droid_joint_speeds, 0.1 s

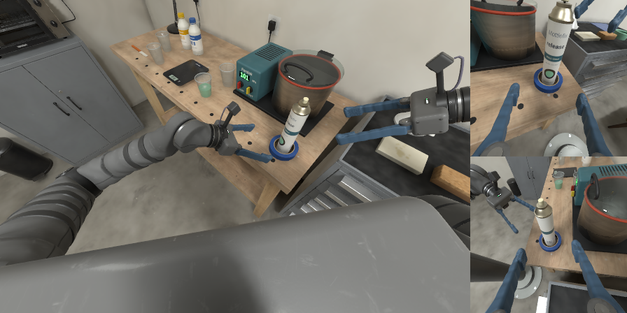R joints -43 59 69 137 -96 95 -55, 331 -359 211, 46 57 -68, 78 -63 0, 99. L joints 50 26 -67 127 -144 65 -8, 387 -140 102, 15 -83 -54, -98 -18 0, 124. Camera 87 -11 531, 51 -8 -85, -16 -99 0

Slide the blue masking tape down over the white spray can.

done
